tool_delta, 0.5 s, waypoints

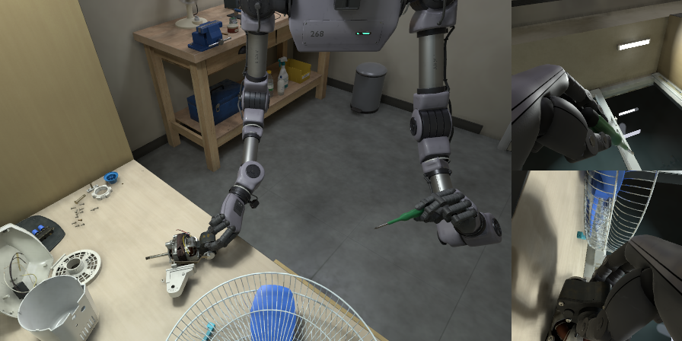R -156 737 576, -79 48 -37, 31 -22 -93, 36, tips 15 16 124, 22 66 126, 5 68 125, -12 43 55, -28 40 51. L 337 552 494, -96 -4 -29, -2 100 -5, 2, tips 15 -33 125, 21 -58 126, 5 -43 118, -12 -43 56, -28 -41 50. Base. Camera 797, -3 65 76, 100 4 0

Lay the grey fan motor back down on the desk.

R506500499499494500485t506533491i500485495m499486495r500499501l500500500 L499500500500500501498t505482494i498519492m500501500r500500500l500500500 B500500500
